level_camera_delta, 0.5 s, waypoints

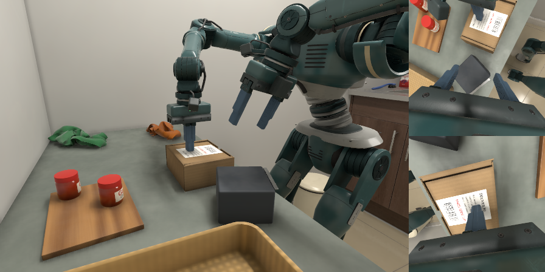R -43 225 643, -1 100 0, -91 0 -42, 0. L 98 125 526, -38 92 11, 79 26 55, 80. Base. Camera 313, 0 29 96, 100 1 0

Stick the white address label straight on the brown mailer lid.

R525515510500503501500 L501500500 B500500500
